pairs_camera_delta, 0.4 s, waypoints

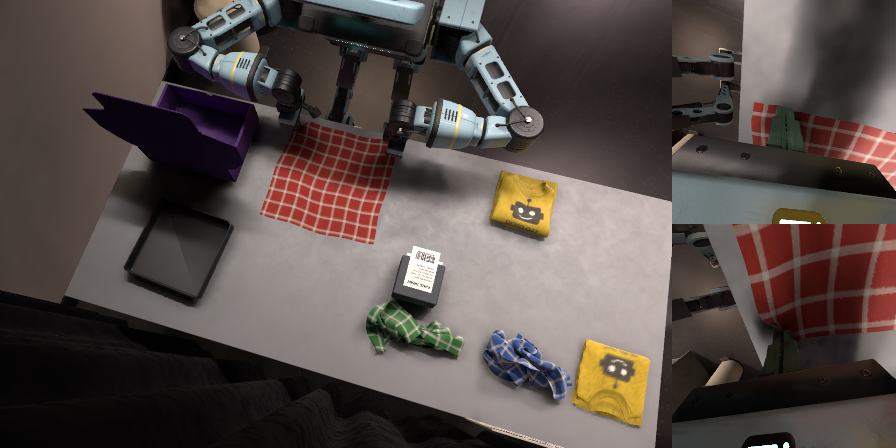R -126 -318 1500, 5 30 95, -27 92 -27, 2. L 185 -221 1447, 4 29 96, -28 92 -27, 0. Base. Camera 2142, -4 -30 -95

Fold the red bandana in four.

R: position x=+0 y=+1 z=+3 rotation rx=+0.1 ry=+0.0 rz=+0.0 grip=+4 | L: position x=+0 y=-1 z=-2 rotation rx=+0.0 ry=+0.1 rz=+0.0 grip=+5 | base forward=+0 left=+0 turn_left=+0.0
